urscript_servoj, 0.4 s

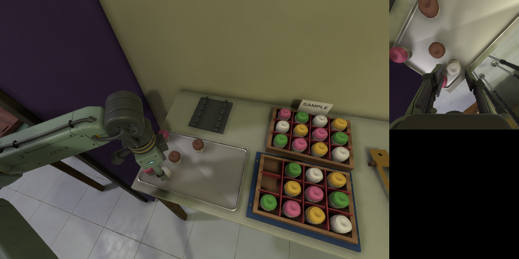R joints -80 95 74 137 -105 -97 -7, 535 62 85, 0 0 -100, -78 -63 0, 48. Torso joints 617. Base. Camera 381 -157 584, 50 27 -82, 31 -94 -12
servoj([-1.4039, 1.6605, 1.2916, 2.3917, -1.8377, -1.6913, -0.1260])
rq_move(152)
set_torso([0.617])
set_base([0.000, 0.000, 0.0000])

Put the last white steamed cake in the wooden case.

servoj([-1.4042, 1.6590, 1.3006, 2.3932, -1.8271, -1.6911, -0.1253])
